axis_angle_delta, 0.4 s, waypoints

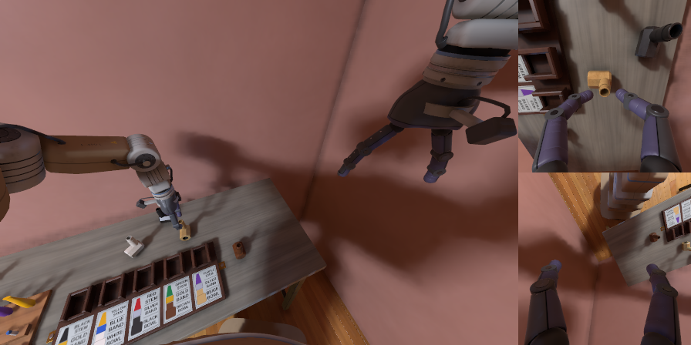R 344 -193 448, 0 0 -100, 0 100 0, 126, tips 0 -74 146, 0 74 147. L 418 337 96, 0 0 -100, 89 45 0, 34, tips 0 25 146, 0 -25 146. Base. Head 6 43. Camera 99 9 655, 73 7 -68, 10 -99 0

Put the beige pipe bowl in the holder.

right position: 0.0 0.0 0.0; index: 0.0 0.0 0.0
left position: 0.0 0.1 -2.9; rotation: -0.44 -0.60 -0.66 0.1; gripper: 2.0; thumb: 0.0 -0.8 0.0; index: 0.0 0.7 0.0
